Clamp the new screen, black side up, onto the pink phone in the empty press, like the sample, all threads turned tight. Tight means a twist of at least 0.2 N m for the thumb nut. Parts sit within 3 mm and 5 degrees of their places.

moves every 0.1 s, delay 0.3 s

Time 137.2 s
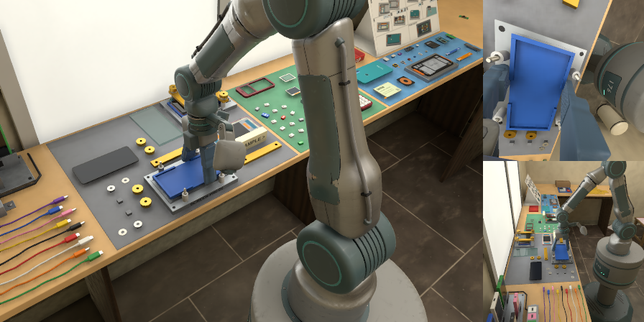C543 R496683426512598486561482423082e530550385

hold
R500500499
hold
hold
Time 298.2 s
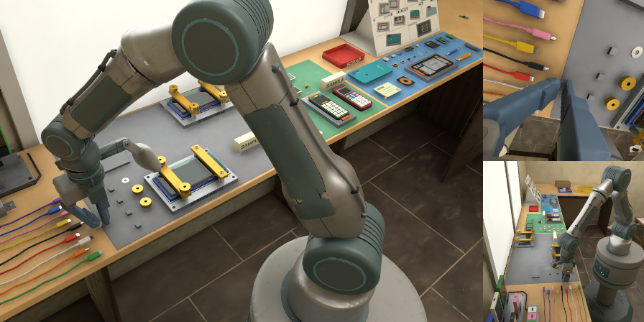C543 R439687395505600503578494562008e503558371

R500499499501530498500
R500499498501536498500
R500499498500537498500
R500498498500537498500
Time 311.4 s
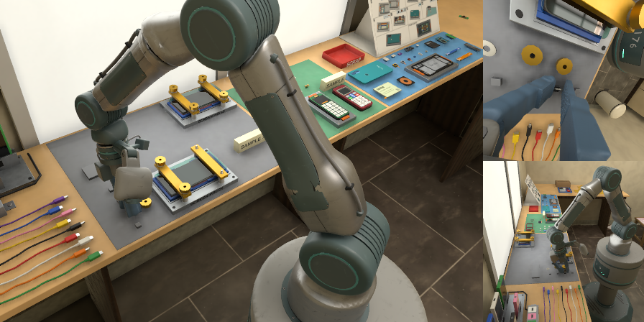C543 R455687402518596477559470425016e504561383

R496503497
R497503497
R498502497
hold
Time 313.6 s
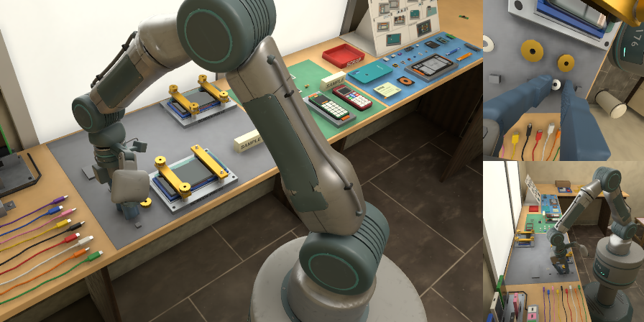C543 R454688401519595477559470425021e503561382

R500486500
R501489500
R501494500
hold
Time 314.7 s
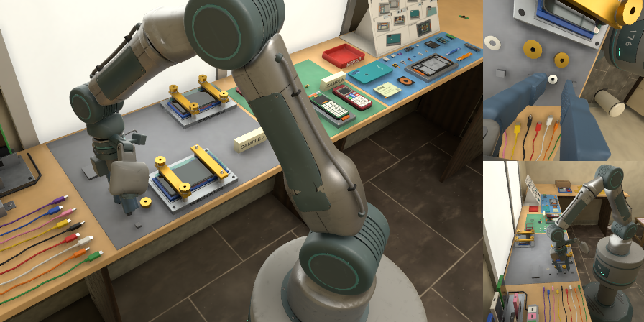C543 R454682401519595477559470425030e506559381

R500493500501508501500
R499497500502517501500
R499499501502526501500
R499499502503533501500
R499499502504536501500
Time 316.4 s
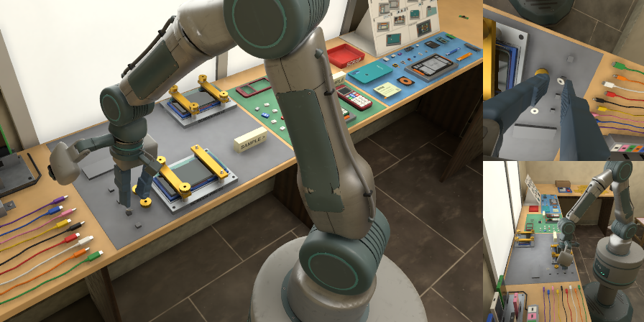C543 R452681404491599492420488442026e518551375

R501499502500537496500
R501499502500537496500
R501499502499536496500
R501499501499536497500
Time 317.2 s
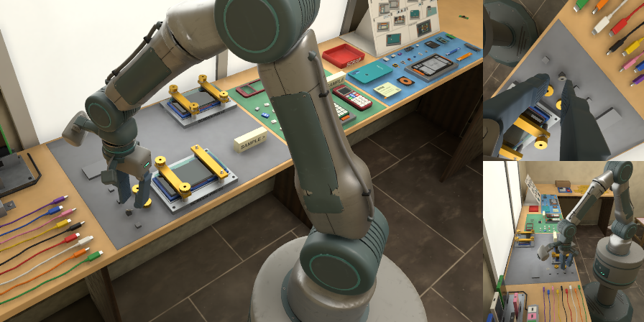C543 R451681406499600500408499539026e516552374

R501505500500509499500
R501501500500503500500
hold
hold
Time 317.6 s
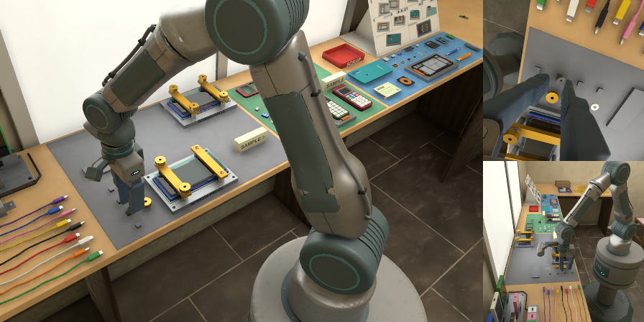C543 R451683406502600498434503575026e513554376

hold
hold
hold
hold
R500503499500500500489
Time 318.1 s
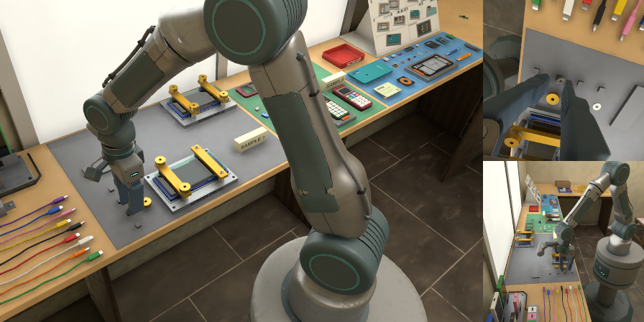C543 R452684407502600498438503578026e512554376

R500507499
R501507499
R501505499
R501504499
R501503500
R501502500
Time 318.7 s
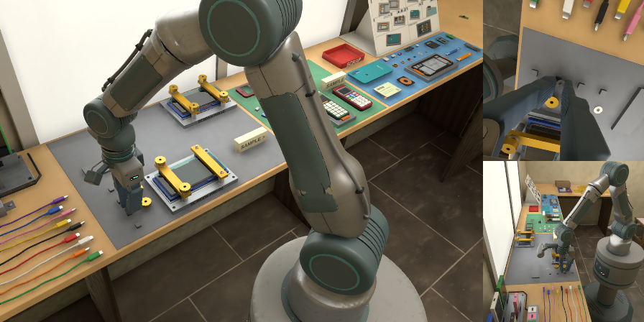C543 R451687406502600497438503578015e511555377

R501502499
hold
R500500498
R499500497
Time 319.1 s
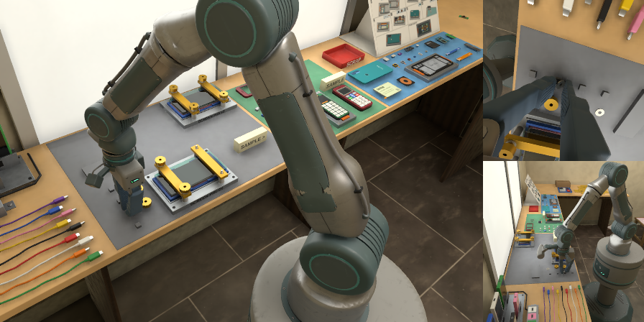C543 R451689406502600497438503578015e510556378

R499500496
hold
R500500497
R500500498
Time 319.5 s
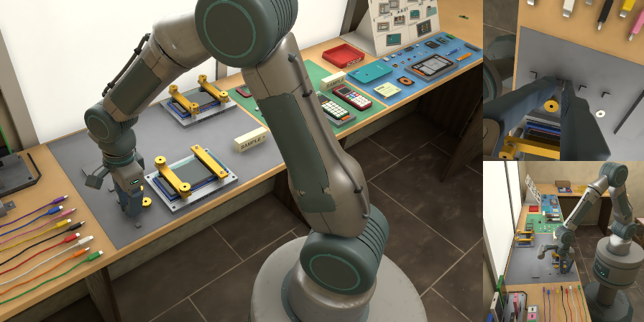C543 R451689406502600498438503578015e510556377

hold
R500499500
R499498500
R499496501
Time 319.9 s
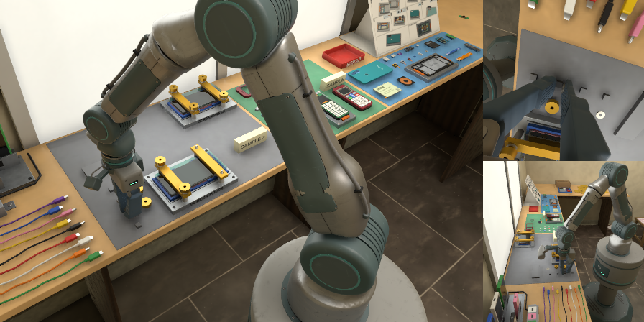C543 R451689405502600498438503578015e509556377

R500494501
hold
hold
hold
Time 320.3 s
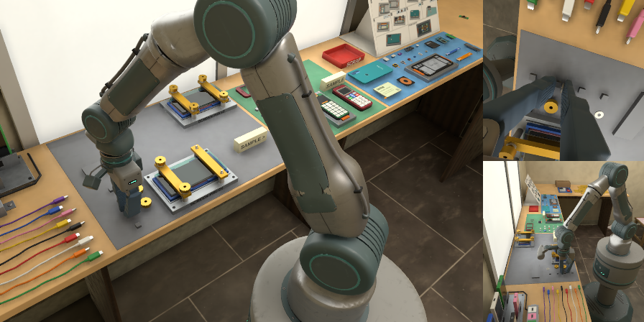C543 R450688405502600498438503578015e509556377

R500491499
R501484499500499500525
R501485499500493500500
R501492500500485500500
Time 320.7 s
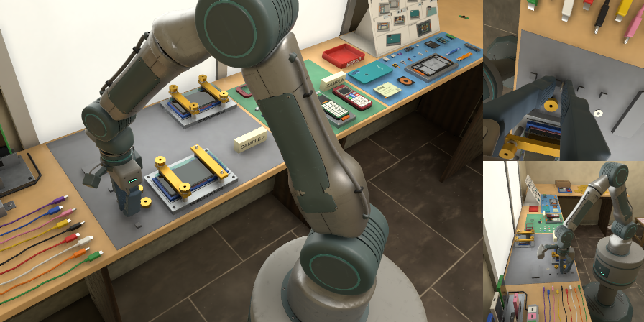C543 R451688406502600497438503578015e510556377

R501497499501474500500
R502498498501466501500
R502499498500462501500
R502499499500461501500
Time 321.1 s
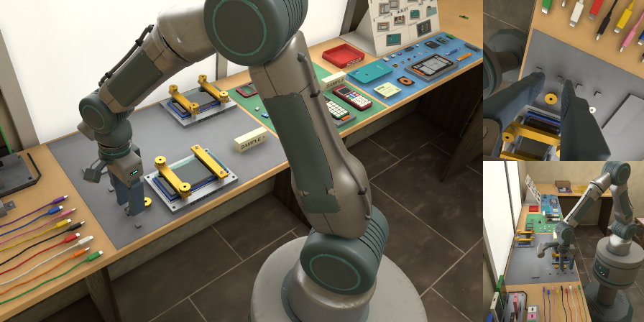C543 R451683406503600498426503568040e512554376

R502499498500461501500
R502499498500461502500
R502499498500462502500
R502499498500462501500
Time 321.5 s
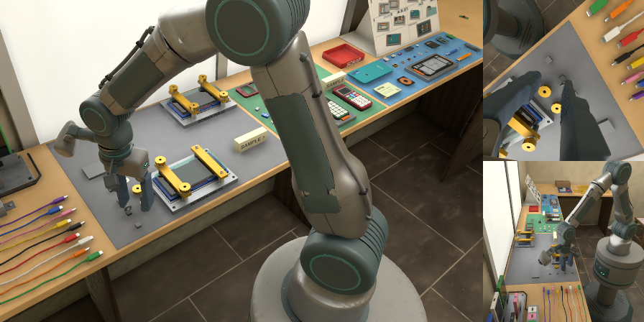C543 R451683405502600500401502516040e513553375

R502499498499461501500
R502499498499461501500
R502499498499462501500
R502499497499461501500
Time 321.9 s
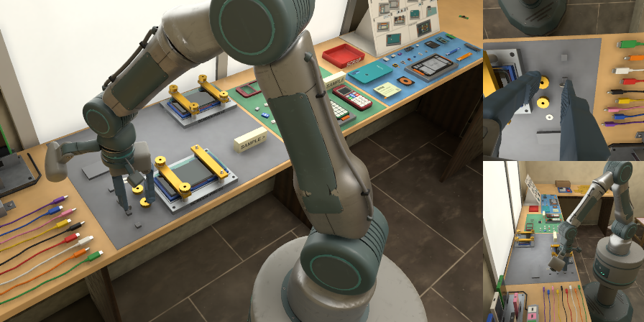C543 R452683404500600500409500459040e514553374

R502499498499461500500
R502498498499461500500
R502499498499462501500
R502499497499462501500
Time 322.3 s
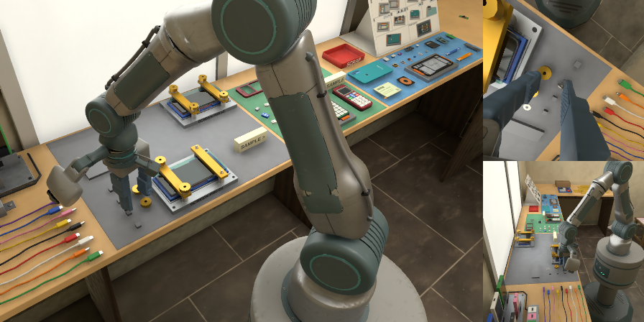C543 R452683403499600498441498419040e515552374

R502499497499461500500
R502499498499461500500
R502499499499463500500
R502499498499466500500
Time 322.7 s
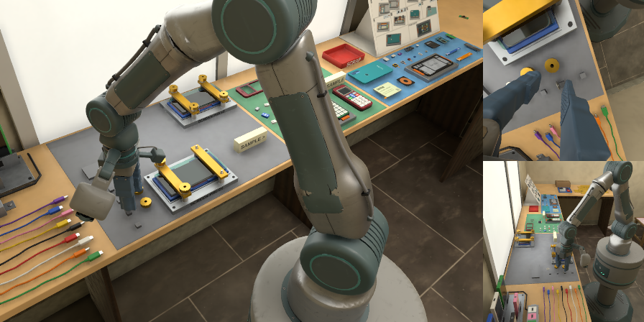C543 R453683402500600496502496400040e515552374

R502502498500474499500
R502505499500483499500
R501508499500492500500
R501509500
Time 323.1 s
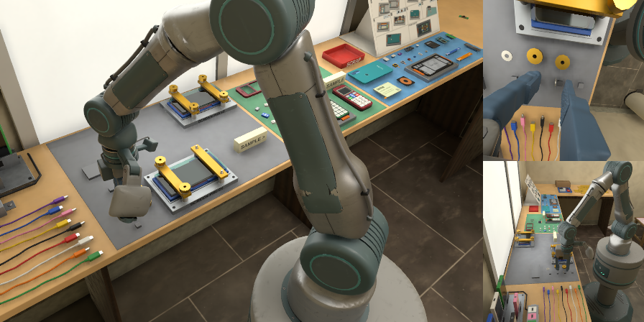C543 R453683402502600496549495413040e514553374

R500506501500500500500
R498501503
R497499505
R496499507
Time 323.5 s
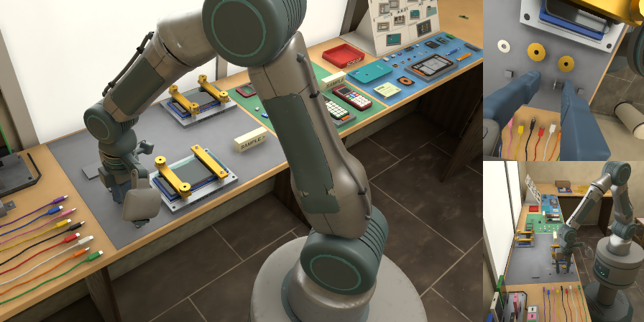C543 R453687402504600496562495422040e512554375

R496499507
R496499506
hold
R499498501
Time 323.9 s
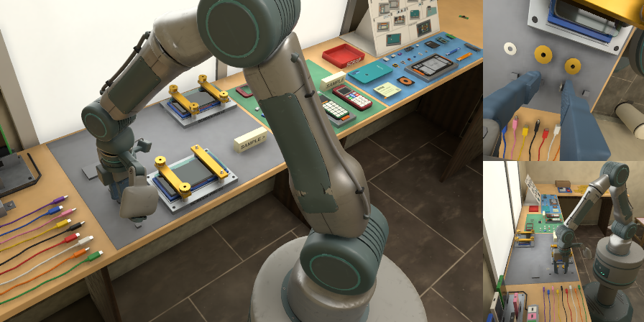C543 R452687404504600496562494422040e510555377

R501496499
R502493498
R504490496
R504489495
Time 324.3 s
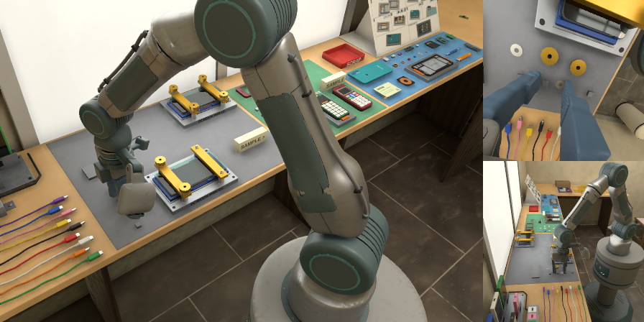C543 R450687406504600496562494422040e509556377

R503491496
R502495498
R501497499
hold
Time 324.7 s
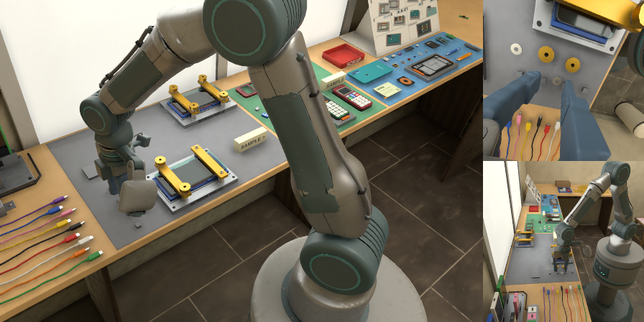C543 R452683404504600496562495422040e512554376

hold
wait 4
R501495500
R501492500500499500486
R501493501500492500500
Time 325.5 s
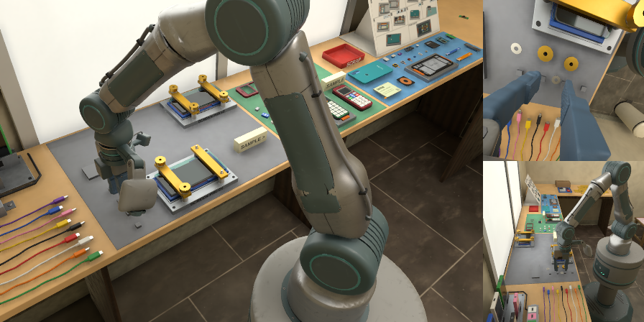C543 R452682404504600496562494422040e513554375

R500497503500483500500
R501499504500474500500
R502499505500467500500
R502499506500464500500
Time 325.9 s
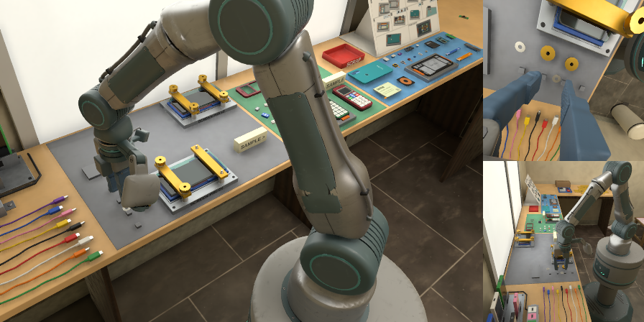C543 R452680404504600496566494425039e514553375

R501499507500463500500
R501499506500463500500
R501500506500464501500
R501505506500468501500
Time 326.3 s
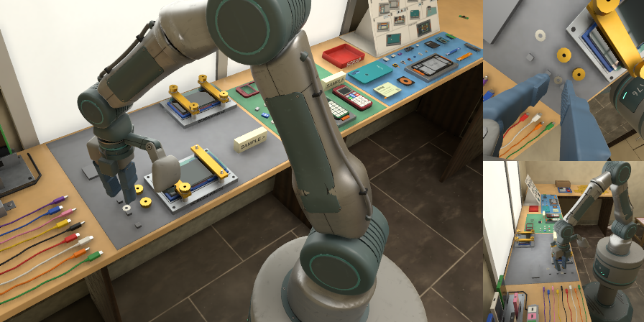C543 R452680406505600498592494462026e513553376

R501511505501473500500
R501510503501482500500
R501505501500491500500
hold
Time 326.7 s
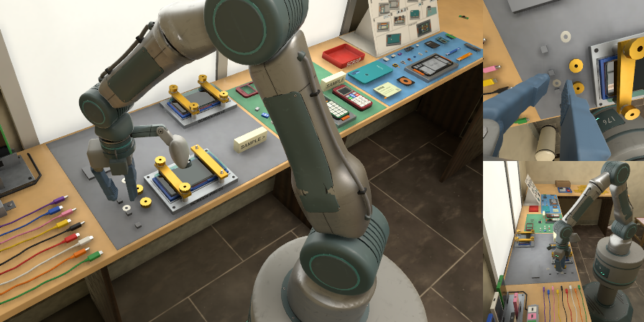C543 R452681409505600500599495514026e513554376

hold
hold
hold
hold
hold
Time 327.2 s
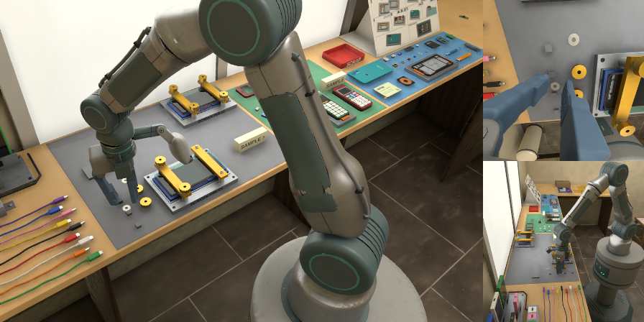C543 R452685410505600501595495531026e511555377

hold
R499503498500500500483
R499506498
R499507498
R500505499
R501504499
R501504500
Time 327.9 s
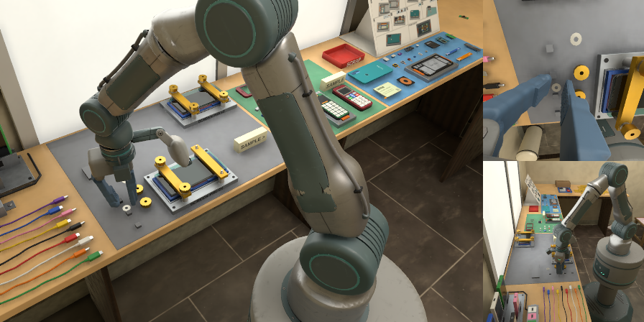C543 R451687410505600501595494531014e510556378

R501503500
R500502500
R499501499
R496501498
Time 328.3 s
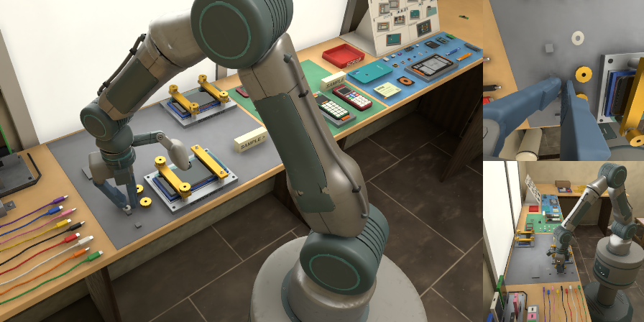C543 R451689410506600501595494531007e508557378

R493501497
R490501497
R493501497
R496500497
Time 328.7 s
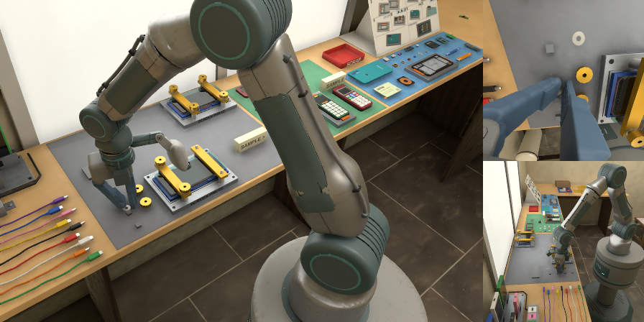C543 R451689409506600501595494531007e508557378

R498500498
hold
R502499500
R503498500
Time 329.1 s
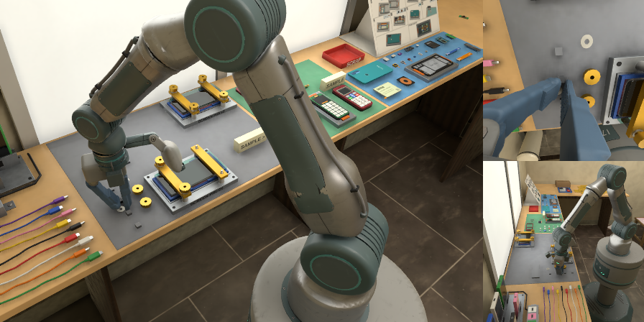C543 R448689409506600501595494531007e506558378

R503497500
hold
hold
hold
R501492499500501500500
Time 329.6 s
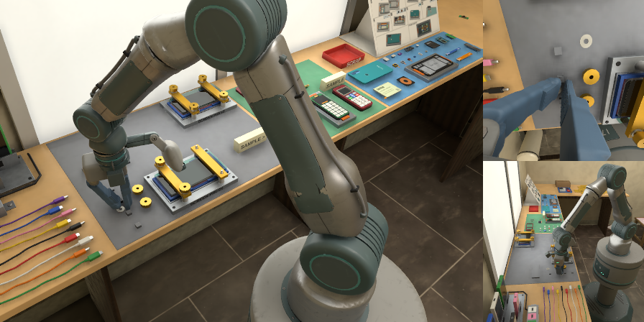C543 R448689409505600501595494531007e507558378

R501486499500505500503
R501487499499517500503
R501493498497529500503
R501497498496535500500
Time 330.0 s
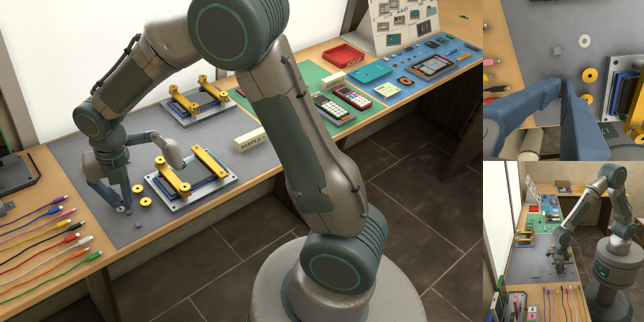C543 R448688409506600501595494531007e507557378

R501499498497537501500
R501499498497538502500
R501499498497538502500
R500499498497538502503
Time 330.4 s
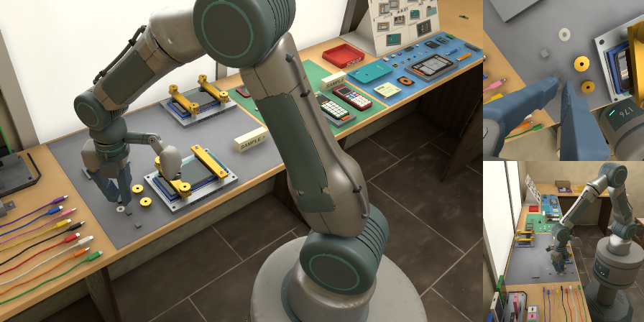C543 R449684408505600495599495487010e509556378

R500499498497538503503
R500498499498538504497
R500498499498538504500
R500499499498538504500
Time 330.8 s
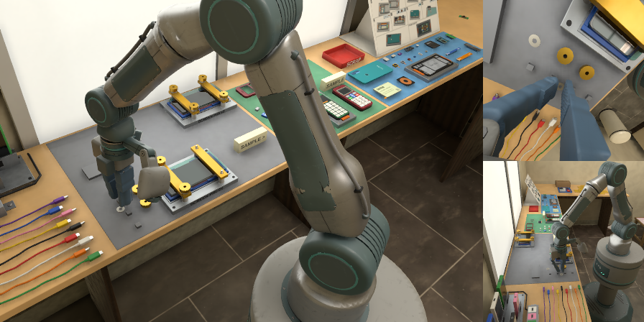C543 R449685407498599490576495435013e511556379

R500499499499538504500
R501498500500538503500
R501498500501538503500
R501499500501538504500
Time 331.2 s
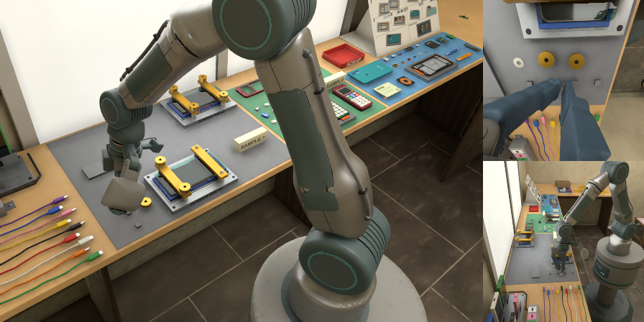C543 R448684407488599492535496406006e515553378

R501499500502538504500
R501499500502537503500
R501498500502536503500
R502499501503536503500
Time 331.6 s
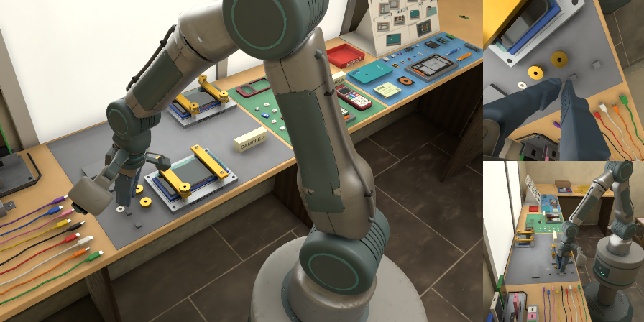C543 R449684407480598503471497404006e518551375

R503499500503536502500
R503499500503537502500
R503498501504538502500
R503498500504538501500
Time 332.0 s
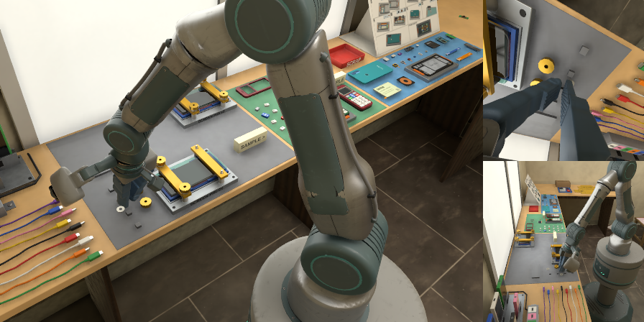C543 R449684408482597518426498433006e519550371

R503498500504539500500
R504499500504539499500
R505499499504539499500
R505499498504538499500
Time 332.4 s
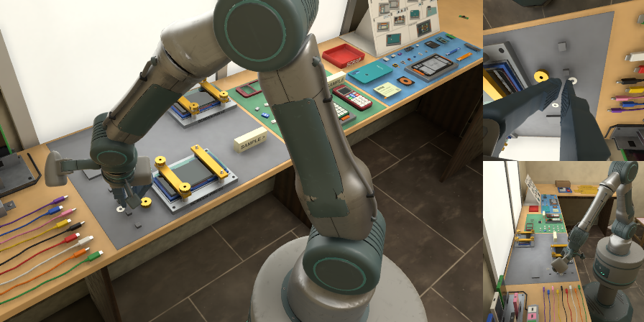C543 R450684408494595530402499483006e515551368

R504499498504538498500
R504499498503538497500
R504499497503538497500
R505499497503538497500
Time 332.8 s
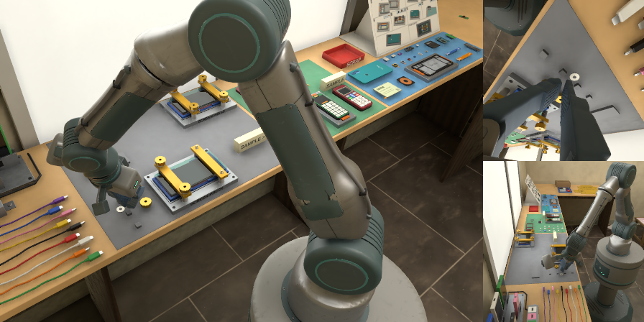C543 R451684408511594533406500533006e508555368

R504499496502538497500
R503498497501535497500
R503498497500531497500
R503499497500523497500
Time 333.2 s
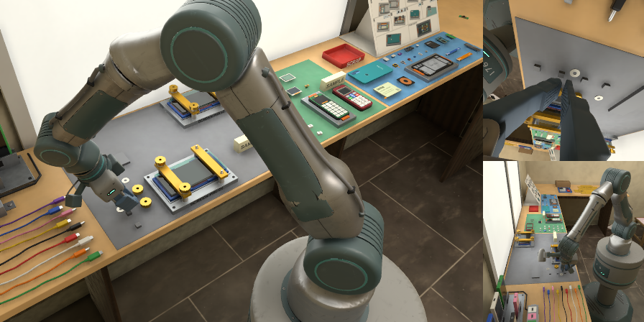C543 R453684406535591523445500584006e499561371

R502499499500513498500
hold
R501499499500501500500
hold
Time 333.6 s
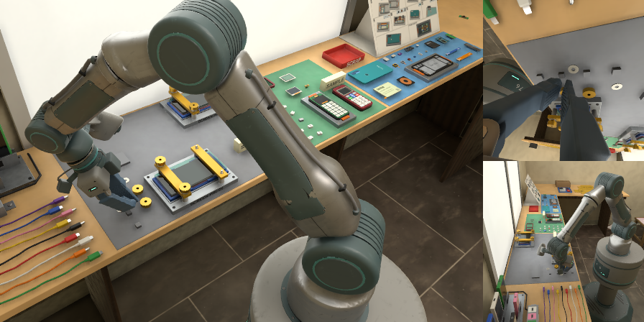C543 R454684405545589507483501599006e495565376

R501499500
hold
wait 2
R500501500
R498502501
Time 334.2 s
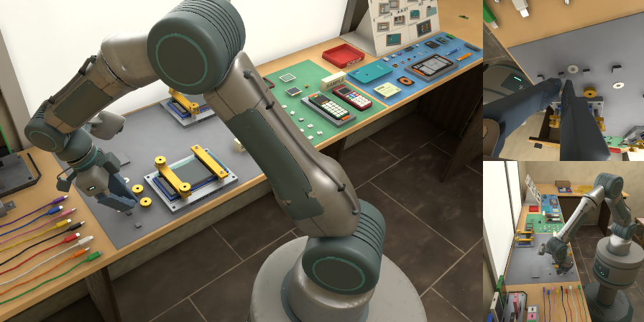C543 R454684405545589506486501599006e494566376

R499504501
R500504500
R501504500
R501503500
R501503500
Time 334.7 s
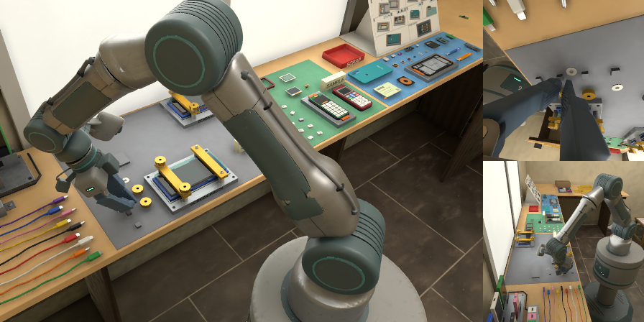C543 R453685406546589506486501599006e493567377

R500502500
R498501499
R494500499
R487500498
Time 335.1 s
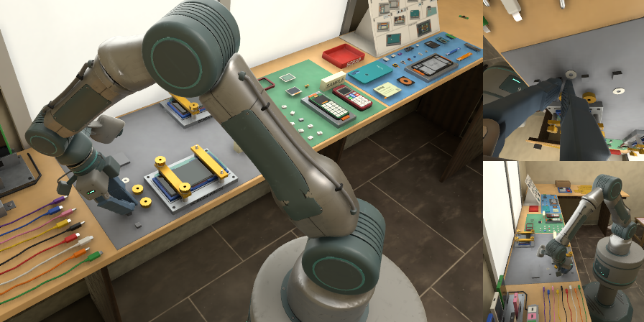C543 R453687406546589506486501599006e492568377

R482500498
R481499497
R482499497
R484500498
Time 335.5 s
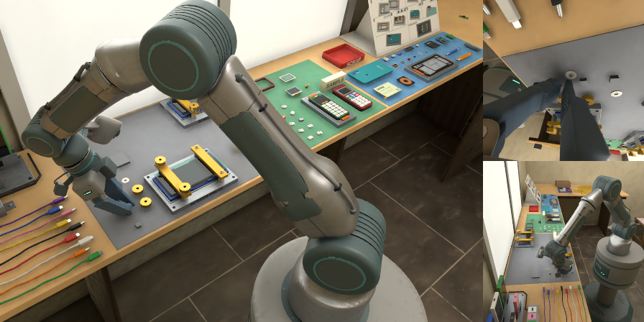C543 R451687405546589506486501599006e490569377

R486499499
R490499499
R495499499
hold
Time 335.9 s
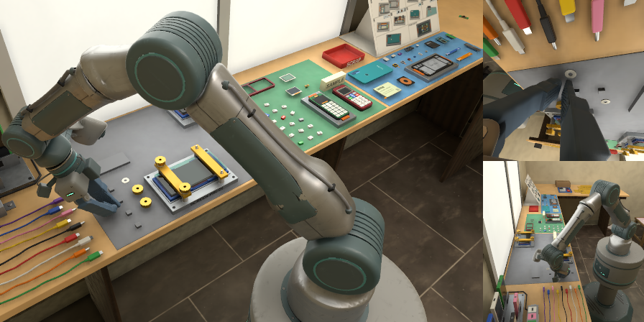C543 R443687404546588506486501599006e486573376

hold
R502498500
R503496500
hold
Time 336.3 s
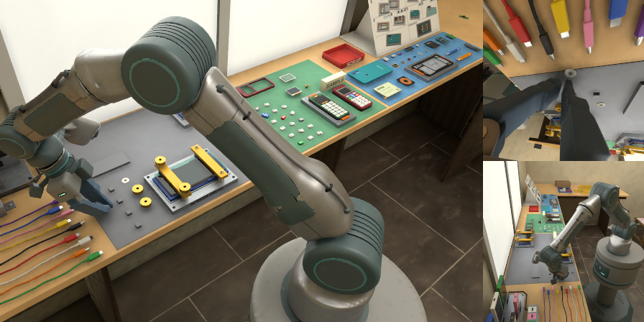C543 R440687404546589506486501599006e485575376

R502498500
hold
hold
R501495500
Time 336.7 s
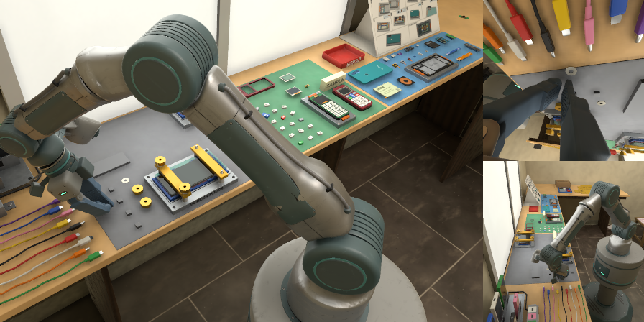C543 R440687404545589506486501599006e485574376

R501492500500498500520
R501493501500491501500
R501497502500482502500
R500499502500473503500
R499499503499466503500
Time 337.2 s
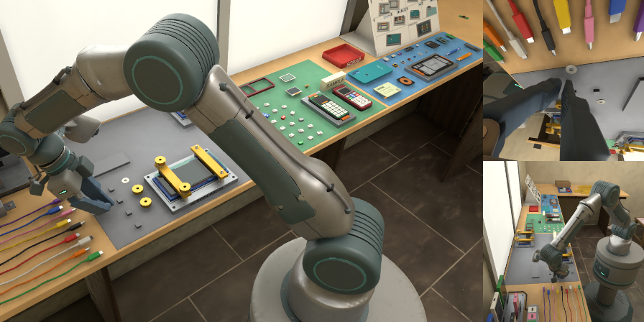C543 R440685404545589507485501599006e486573376

R498498503499463504500
R498499503498462504500
R498499502498462503500
R498499502498463503500
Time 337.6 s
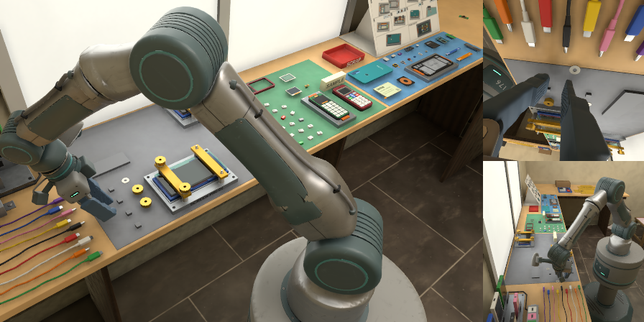C543 R440685405539590519455500589026e490569371

R498499502497463503500
R499498502496463502500
R498498501496463501500
R498499500497463501500
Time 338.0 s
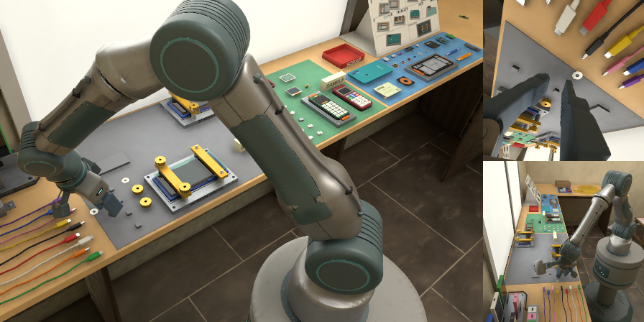C543 R438685406517593534410500544026e497562367

R498500500497463501500
R499499500496463500500
R499499499496463499500
R499499499496463499500
